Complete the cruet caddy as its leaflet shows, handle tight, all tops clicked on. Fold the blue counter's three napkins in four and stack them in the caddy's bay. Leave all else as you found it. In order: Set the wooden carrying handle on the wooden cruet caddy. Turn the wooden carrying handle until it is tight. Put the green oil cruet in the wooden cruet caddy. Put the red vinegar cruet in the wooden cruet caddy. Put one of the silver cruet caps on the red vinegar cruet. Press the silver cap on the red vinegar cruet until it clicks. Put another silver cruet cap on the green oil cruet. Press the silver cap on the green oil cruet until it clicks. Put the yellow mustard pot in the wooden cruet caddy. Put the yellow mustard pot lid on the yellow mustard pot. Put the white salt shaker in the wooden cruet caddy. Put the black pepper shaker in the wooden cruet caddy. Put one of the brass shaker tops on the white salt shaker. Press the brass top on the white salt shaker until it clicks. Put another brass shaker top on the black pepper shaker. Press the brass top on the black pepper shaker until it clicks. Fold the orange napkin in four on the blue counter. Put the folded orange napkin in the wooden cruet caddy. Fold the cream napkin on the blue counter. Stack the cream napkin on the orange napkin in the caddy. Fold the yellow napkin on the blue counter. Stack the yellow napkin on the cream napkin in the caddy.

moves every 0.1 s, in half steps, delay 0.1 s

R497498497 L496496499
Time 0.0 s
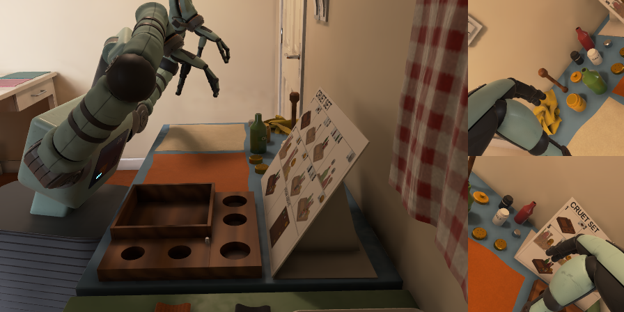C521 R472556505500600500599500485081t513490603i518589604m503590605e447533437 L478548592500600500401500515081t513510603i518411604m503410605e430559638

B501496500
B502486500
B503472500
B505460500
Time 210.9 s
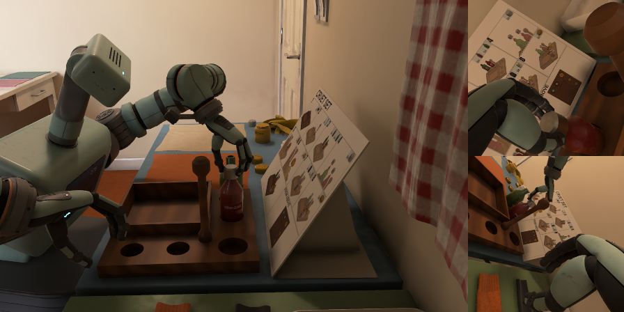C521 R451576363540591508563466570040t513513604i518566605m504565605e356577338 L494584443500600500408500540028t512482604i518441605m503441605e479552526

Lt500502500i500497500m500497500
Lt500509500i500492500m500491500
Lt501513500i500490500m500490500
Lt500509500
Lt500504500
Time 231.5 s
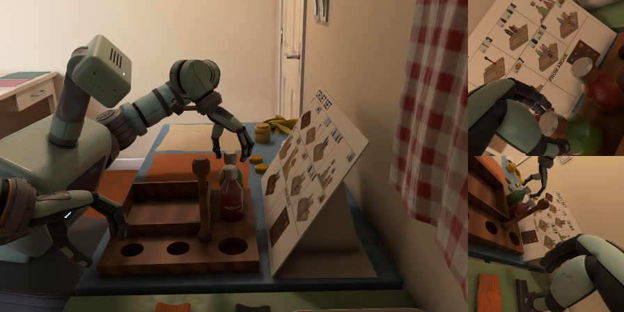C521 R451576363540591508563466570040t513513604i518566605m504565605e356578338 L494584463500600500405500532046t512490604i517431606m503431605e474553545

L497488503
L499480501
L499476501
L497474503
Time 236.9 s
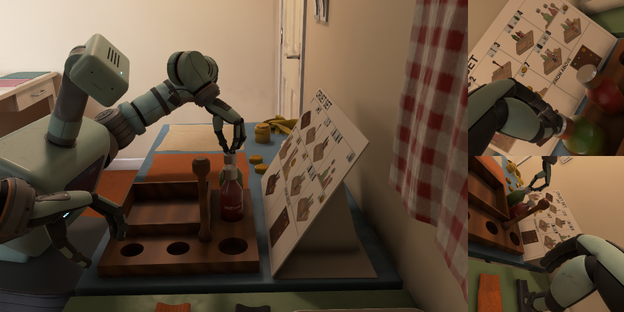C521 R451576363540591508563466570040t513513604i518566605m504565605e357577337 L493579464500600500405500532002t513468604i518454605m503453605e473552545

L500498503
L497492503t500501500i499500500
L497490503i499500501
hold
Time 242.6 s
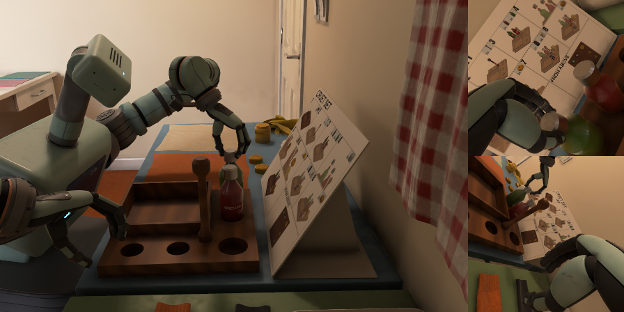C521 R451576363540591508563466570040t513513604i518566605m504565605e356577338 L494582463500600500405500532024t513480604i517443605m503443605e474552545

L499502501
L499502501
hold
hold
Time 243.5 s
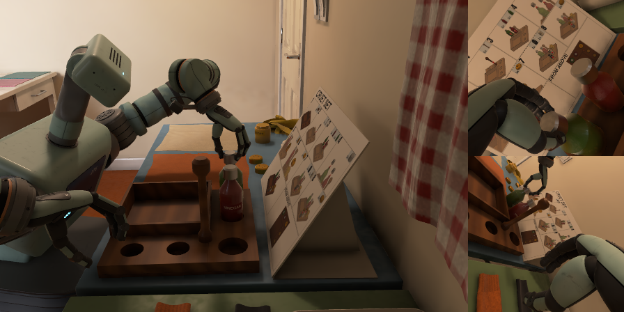C521 R451576363540591508563466570040t513513604i518566605m504565605e356577338 L494583463500600500405500532027t512482605i517442605m503443605e474553545

Lt500502500i500498500m500497500
Lt500502500i500497500m500497500
Lt500508500i500492500m500491500
Lt500510500i500489500m501489500
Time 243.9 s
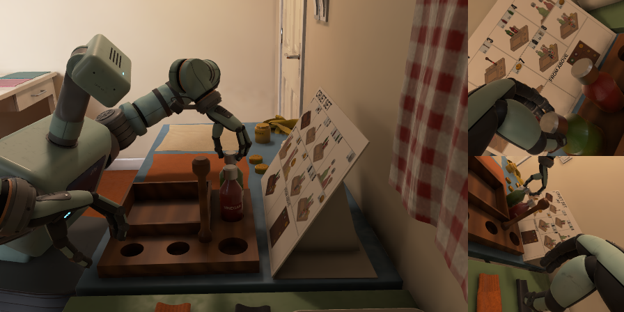C521 R451576363540591508563466570040t513513604i518566605m504565605e356577338 L494583463500600500405500532034t512484605i517438606m503438605e474553545

hold
Lt500504500
hold
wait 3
L497486503t500503500i500497500m500498500
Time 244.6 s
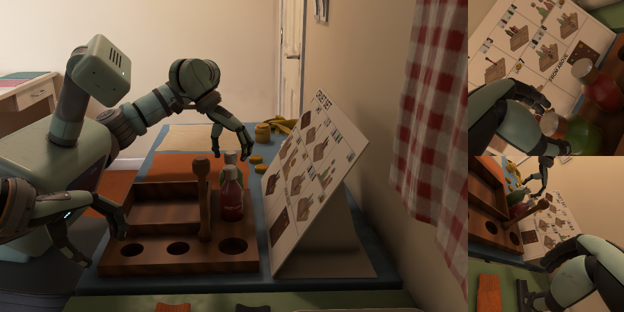C521 R451576363540591508563466570040t513513604i518566605m504565605e356577338 L494583463500600500405500532050t512492605i517429605m504429605e474553545

L497474503t500508500i500492500m500492500
L499458507t500513500i500488500m500487500
L500446517499500501500i500490500
L503452542500498503500m500494500
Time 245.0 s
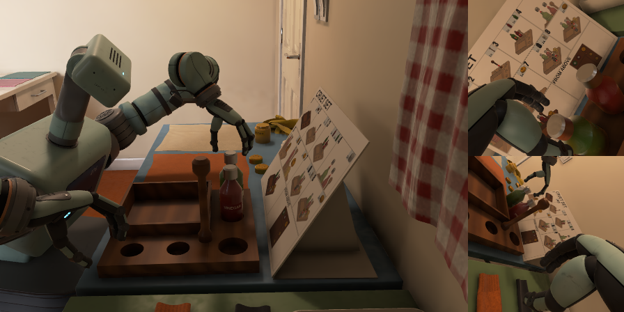C521 R451576363540591508563466570040t513513604i518566605m504565605e356577338 L494577464500600500405500532069t512501605i518420606m504420605e472549545

L509466568499496504500
L512482585499494504500
L512494590499494504500
L512498590500494506500
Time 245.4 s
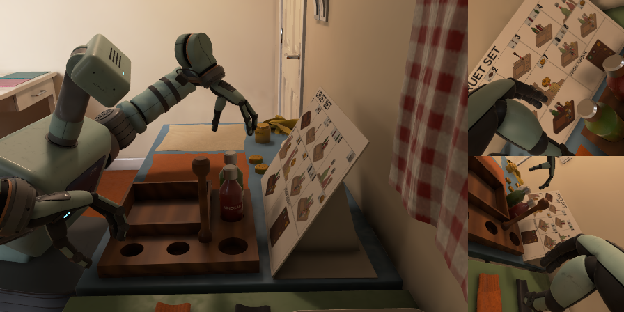C521 R451576363540591508563466570040t513513604i518566605m504565605e356577338 L496571479497600499404497529076t512505605i518416606m504416605e465552559

L512498590500494506500
L511500589500494506500
L511498589500494506500
L514498589500494506500
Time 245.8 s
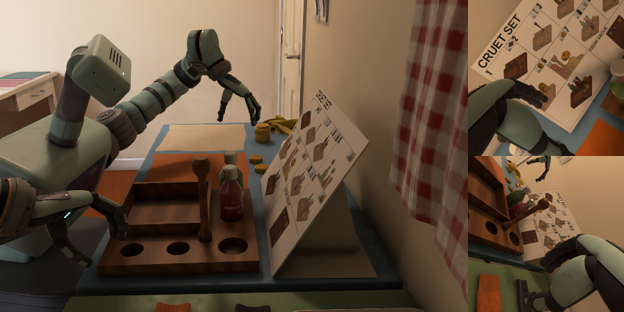C521 R451576363540591508563466570040t513513604i518566605m504565605e356577338 L499572499493600498403493525076t512505605i518416606m504416605e454556572

L514500589500494506500
L514500589499494504500
L514500589499494504500
L515502588500494506500
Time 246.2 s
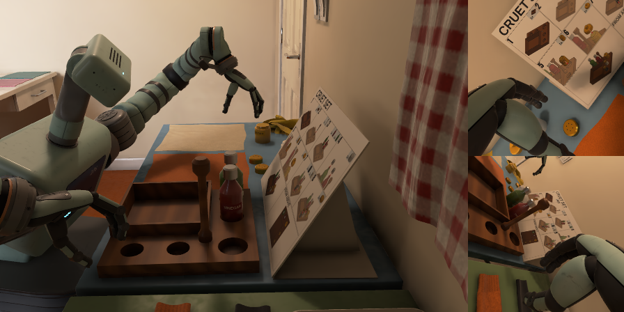C521 R451576363540591508563466570040t513513604i518566605m504565605e356577338 L502572519489599496403490520076t512505605i518416606m504416605e444560581

L518504587501496504500
L521506587500496503500
L522506586500496503500
L524506585500498503500
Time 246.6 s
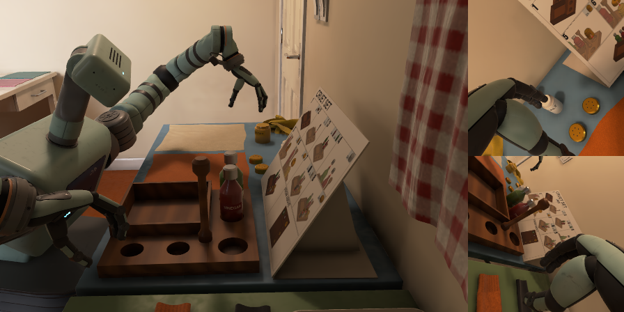C521 R451576363540591508563466570040t513513604i518566605m504565605e356577338 L506574538485599495402487517076t512505605i518416606m504416605e436561585

L524508585500498503500
L525510583
L528512583501500501500
L529512582501500501500
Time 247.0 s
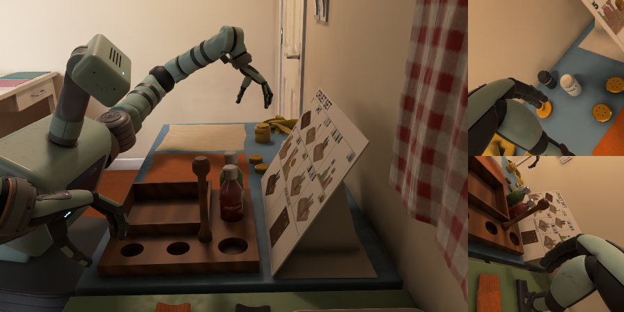C521 R451576363540591508563466570040t513513604i518566605m504565605e356577338 L512576557483598494403484517076t512505605i518416606m504416605e435562585

L529514579
L528520575501500501500
L523528568
L518536554
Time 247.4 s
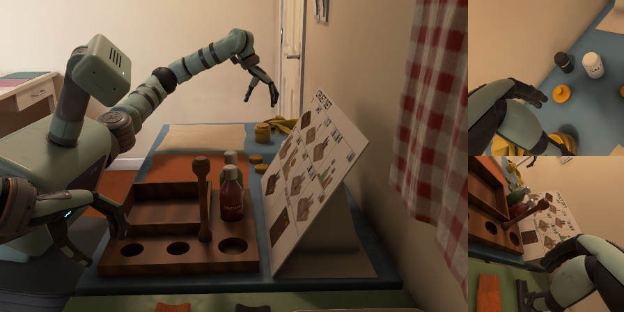C521 R451576363540591508563466570040t513513604i518566605m504565605e356577338 L519581575481598494403483517076t512505605i518416606m504416605e438563585

L509542539
L505542527500500500500
L502536518
L500526511
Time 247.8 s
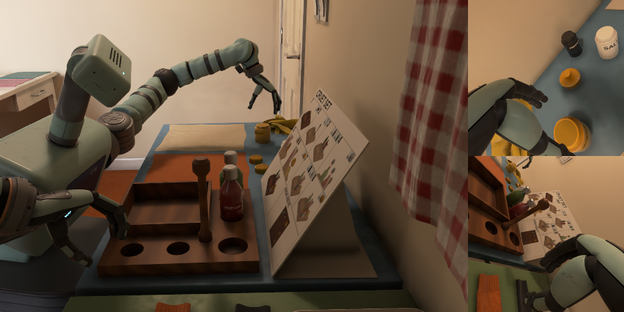C521 R451576363540591508563467570040t513513604i518566605m504565605e356577338 L521591583481598494403482517076t512505605i518416606m504416605e437565585

L499516504
L499506501
hold
hold
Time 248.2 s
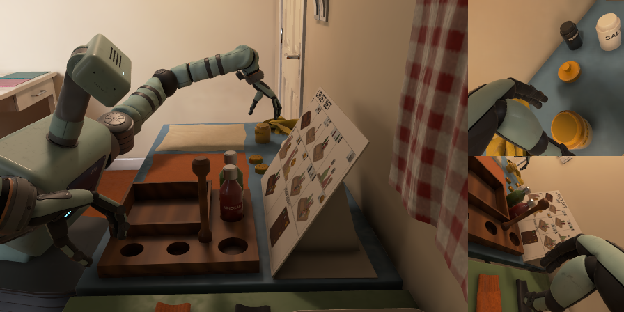C521 R451576363540591508563467570040t513513604i518566605m504565605e356577338 L521594584481598494403483517076t512505605i518416606m504416605e437565586

hold
hold
L497496497
L497496494
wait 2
